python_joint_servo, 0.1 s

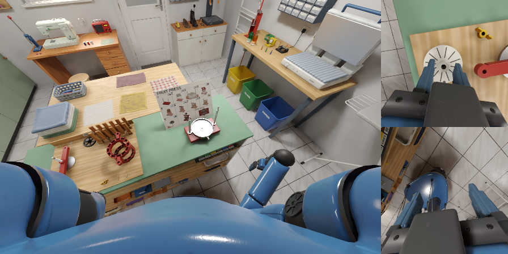R joints 40 -9 121 0 -112 -20, 300 -400 950, 0 0 -100, -34 -94 0, 94. L joints 78 22 73 -5 -75 16, 180 771 911, -2 34 -94, 100 5 0, 38. Torso joints 790. Base. Camera 101 1 1704, 56 1 -83, 1 -100 0
right.servo_j([0.697, -0.160, 2.111, 0.000, -1.953, -0.348])
right.gripper.move(0.094)
left.servo_j([1.356, 0.385, 1.267, -0.094, -1.314, 0.278])
left.gripper.move(0.038)
torso.move(0.790)
base.move(0.000, 0.000, 0.000)

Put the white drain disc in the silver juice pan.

left.servo_j([1.355, 0.385, 1.256, -0.095, -1.303, 0.280])
